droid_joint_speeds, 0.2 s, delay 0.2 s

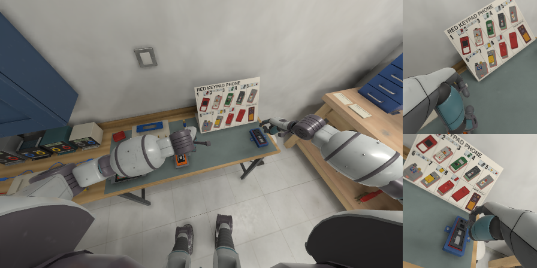R joints 18 65 -30 113 42 -49 31, 566 -384 93, -1 0 -100, 98 17 -1, 0, tips 44 96 117, 40 136 150, 7 50 80. L joints 38 40 -65 127 9 -87 79, 488 58 97, 0 -9 -100, -99 -12 1, 13, tips 24 -34 133, 26 -82 135, 9 -54 93. Torso joints 560. Base. Head 2 56. Camera 112 2 758, 56 2 -83, 3 -100 0

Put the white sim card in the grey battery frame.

[-0.01, 0.01, 0.01, 0.01, -0.01, 0.00, 0.01, 1.00, 0.000, 0.000, 0.000, 0.000, 0.000, 0.000, 0.000, 0.000, 0.000, 0.00, 0.00, 0.00, 0.01, -0.01, 0.00, 0.00, 0.89, 0.000, 0.000, 0.000, 0.000, 0.000, 0.000, 0.000, 0.000, 0.000, 0.000, -0.053, 0.152, 0.10, 0.00, 0.00]
